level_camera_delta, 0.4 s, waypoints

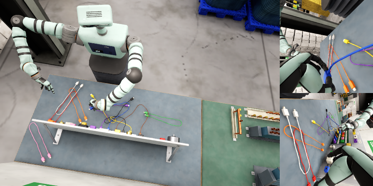R -627 1118 427, -16 87 -47, 95 0 -32, 61, tips 13 -11 103, 13 89 104, 6 37 62. L -289 1138 303, -37 87 -33, 66 0 -75, 6, tips 14 -25 90, 17 -51 92, 5 -38 52. Base. Camera 1290, 6 93 35, 100 -6 0

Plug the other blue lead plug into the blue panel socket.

R500500500500500500499t500501500i500500500m500500500 L500500500500500500494t502490496i501511494m500500500 B500387500
